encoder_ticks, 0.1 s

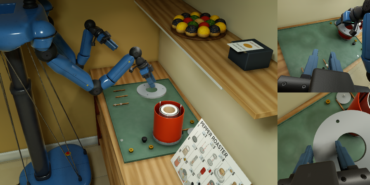R joints -2 36 98 -16 -107 17, 674 -250 246, 44 -25 -86, -41 -91 6, 55. L joints -7 22 143 33 -111 0, 502 53 374, 61 -58 -54, -62 -78 13, 28. Torso joints 716. Base. Camera 157 -1654 1156, 24 80 -55, 96 -28 1
2020,2453,3163,1862,835,2245,55,1971,2301,3676,2418,787,2045,28,716,0,0,2048

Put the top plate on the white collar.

2087,2487,3143,1902,839,2173,46,1971,2301,3677,2418,786,2046,28,716,0,0,2048
